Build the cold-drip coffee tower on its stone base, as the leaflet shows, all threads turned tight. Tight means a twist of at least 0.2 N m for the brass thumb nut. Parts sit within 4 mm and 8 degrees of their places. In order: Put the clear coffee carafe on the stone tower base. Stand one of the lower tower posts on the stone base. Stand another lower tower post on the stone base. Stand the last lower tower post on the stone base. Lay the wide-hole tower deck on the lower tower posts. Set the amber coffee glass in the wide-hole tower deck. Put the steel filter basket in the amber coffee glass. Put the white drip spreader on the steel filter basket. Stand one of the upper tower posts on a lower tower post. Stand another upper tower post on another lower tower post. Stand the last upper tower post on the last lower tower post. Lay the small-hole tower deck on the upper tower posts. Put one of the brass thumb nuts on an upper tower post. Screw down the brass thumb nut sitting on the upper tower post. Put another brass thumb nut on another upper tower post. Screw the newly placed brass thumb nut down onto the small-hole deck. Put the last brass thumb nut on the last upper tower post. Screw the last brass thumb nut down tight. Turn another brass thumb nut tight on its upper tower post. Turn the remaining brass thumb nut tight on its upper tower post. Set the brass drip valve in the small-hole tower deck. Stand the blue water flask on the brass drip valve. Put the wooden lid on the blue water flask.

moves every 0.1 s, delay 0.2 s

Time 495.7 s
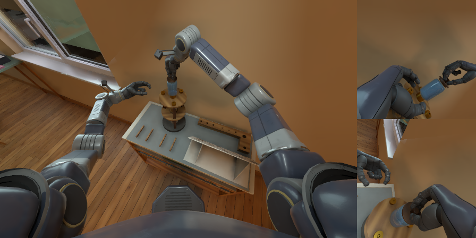C555 R493593388500600500453500588006t515536624i524558626m506557625r490542560l478541554e564568319 L456612383598500482482500402044t514483624i524424625m506424626r490459566l479461559e420602292 E499555

R500502499t500503499i499497499r500501499
R501503498t500502499m500499500r500500501l501500500
R501504498i500498499l501499502
R501504498t500502499m499500500r500499503
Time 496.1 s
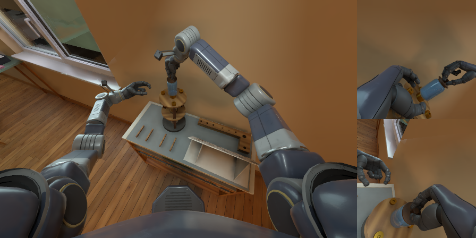C555 R493594388500600500453500588007t515535624i524557626m506557625r490542558l478541553e564569319 L456612383598500482482500402044t514483624i524424625m506424626r490459566l479461559e420602292 E499555

R501503499t500502500i500499500l500499502
R501503499t501503500r500499502l500499502
Rt501504499i499498499
R501500498i499496499m501498500
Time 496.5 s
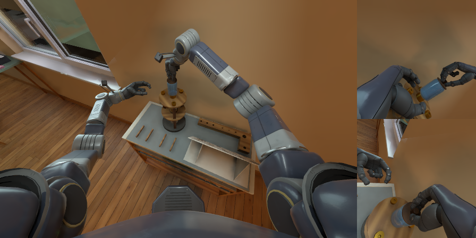C555 R493596388500600500453500588008t515535624i524558626m506557625r490541561l479540555e564570319 L456612383598500482482500402044t514483624i524424625m506424626r490459566l479461559e420602292 E499555

Rr499500499l500501499
Ri500497499r499500500
Rt500503499m500499499l501500500
Rt500502500r500500501
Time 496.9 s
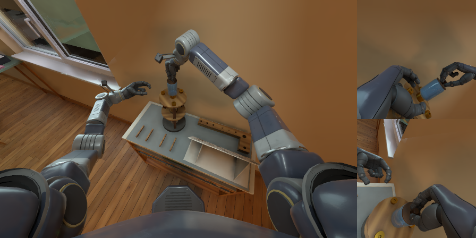C555 R493596388500600500453500588007t515534624i524557626m506556626r490541561l478540555e564570319 L456612383598500482482500402044t514483624i524424625m506424626r490459566l479461559e420602292 E499555

Ri499498500r500500502l501499502
R501500498
Ri499499500
Rr500500501l500500501
hold
